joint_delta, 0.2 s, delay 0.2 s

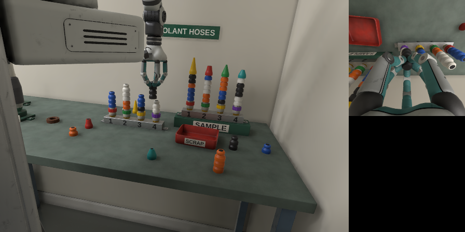R joints -29 33 116 0 30 -40, 467 231 1071, 0 0 -100, 36 93 0, 18, tips 0 -15 145, 16 -6 147, 11 13 146, -10 15 146, -16 -5 146. Torso joints 911. Base. Camera -85 -428 1231, 68 65 -33, 70 -71 6

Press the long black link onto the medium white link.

R509533452499515488518t500533472i454516450m471462452r527462453l546515452 B500500500
